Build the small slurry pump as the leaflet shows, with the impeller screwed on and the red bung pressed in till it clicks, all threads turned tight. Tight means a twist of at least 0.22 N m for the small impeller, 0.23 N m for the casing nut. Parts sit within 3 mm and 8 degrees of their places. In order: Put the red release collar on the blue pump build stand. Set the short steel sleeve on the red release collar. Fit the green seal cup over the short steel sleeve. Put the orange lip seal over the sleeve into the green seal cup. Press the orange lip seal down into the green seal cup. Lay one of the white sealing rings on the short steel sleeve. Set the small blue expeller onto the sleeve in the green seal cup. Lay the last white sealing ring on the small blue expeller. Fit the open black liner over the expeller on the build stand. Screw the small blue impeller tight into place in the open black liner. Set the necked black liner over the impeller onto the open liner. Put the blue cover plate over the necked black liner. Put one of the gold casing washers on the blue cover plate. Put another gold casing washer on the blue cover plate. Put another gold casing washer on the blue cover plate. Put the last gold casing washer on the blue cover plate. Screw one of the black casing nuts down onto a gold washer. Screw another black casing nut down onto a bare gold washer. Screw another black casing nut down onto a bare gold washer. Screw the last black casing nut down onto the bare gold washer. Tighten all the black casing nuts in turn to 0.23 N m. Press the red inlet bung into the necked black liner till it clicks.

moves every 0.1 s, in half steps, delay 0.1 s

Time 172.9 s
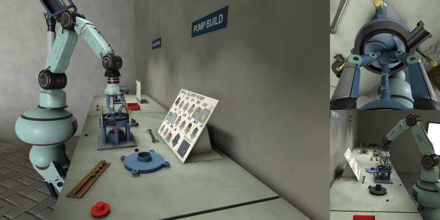C513 R434562508501600500403501475023t500480646i516509645m482510646e375445543

R500498500500602500500
R500498500500564500500
R500498500500522500500t500516492i482492490m518485488
Rt500514494i485494493m515487491
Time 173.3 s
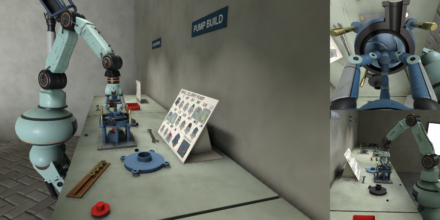C513 R434562508500600500406500533023t500481646i516510645m482510646e375445543

Rt500511495i488496495m512488493
Rt500508496i491496496m509491495
R500498500500498500500t500503499i497499499m503497499
R500498500500496500500t500499500i501500500m500501500
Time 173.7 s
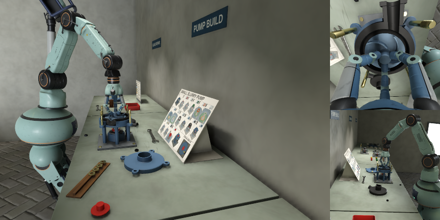C513 R434562508500600500406500533024t500480646i516510646m481510646e375445543

R500496500500492500500t500497500i503501500m498502500
R500496500500480500500t500495500i504502500m496502500
R500496500500444500500t500491500i508504500m493504500
R500496500500408500500m494504500
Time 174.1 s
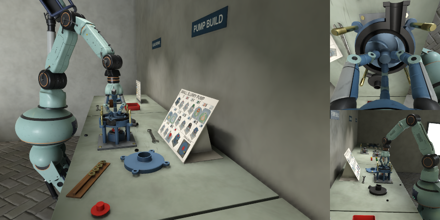C513 R434561508500600500402500520031t500476646i519512646m478512647e375445544

R500498500500390500500m497503500
R498500501500388500500t500499500
R498500501499388498500
R500500500499388498500
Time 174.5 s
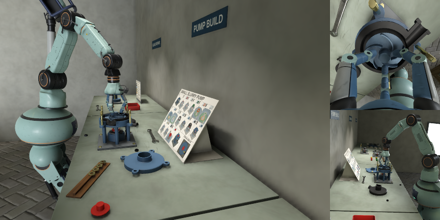C513 R434561508500600500418500442044t500470647i525515646m474515647e374445544

R500500500498386501500
R500500500498386501500
R500500500500388500500
R500500500500388500500
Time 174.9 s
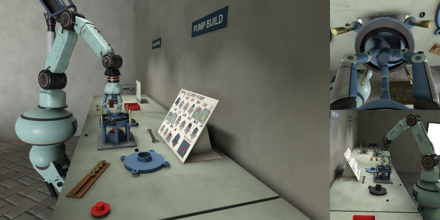C513 R434561508500600500490500401044t500470647i525515646m474515647e374445544

R500500500500386500500
R500500500500386500500
R500502500500388500500
R500504500499388498500
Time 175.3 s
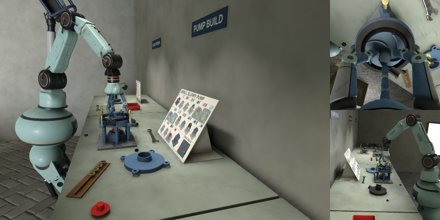C513 R434561508500600500569501427044t500470647i525515646m474515647e375445544

R500504500499388498500
R500504500498396501500
R500502500498436501500
R502500499500476500500
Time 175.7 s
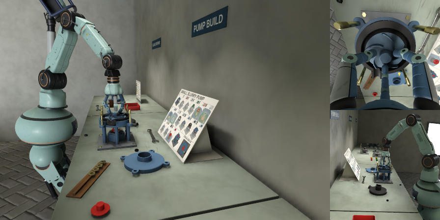C513 R434562508500600500600500497044t500470647i525515646m474515647e375445544

R500500500
hold
Rt500506500i496497500m505497500
R500500500500502500500t500512500i491494500m510494500
